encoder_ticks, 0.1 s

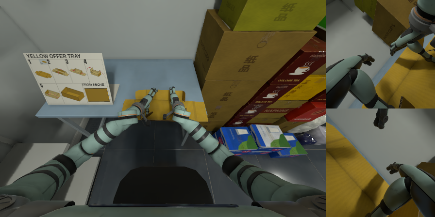R joints 26 12 -35 94 -14 -57 68, 565 -54 837, 55 6 -83, 83 9 55, 81, tips 11 -30 90, 18 110 90, 4 110 91. L joints 26 31 -39 113 10 -52 56, 510 62 880, 50 -23 -84, -76 35 -55, 81, tips 12 31 88, 18 -110 90, 3 -111 91. Torso joints 255. Base. Head 0 49. Camera 125 1 1371, 57 0 -82, 0 -100 0
2347,2188,1649,3119,1891,1401,2826,81,11,-30,90,18,110,90,4,110,91,2341,2398,1602,3336,2162,1451,2688,81,12,31,88,18,-110,90,3,-111,91,255,0,0,2048,2049,2602

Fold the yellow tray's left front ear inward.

2336,2185,1645,3099,1819,1442,2863,81,16,-35,86,18,110,90,3,110,91,2302,2362,1584,3352,2106,1439,2695,81,14,31,88,18,-110,89,3,-111,91,254,0,0,2048,2049,2602
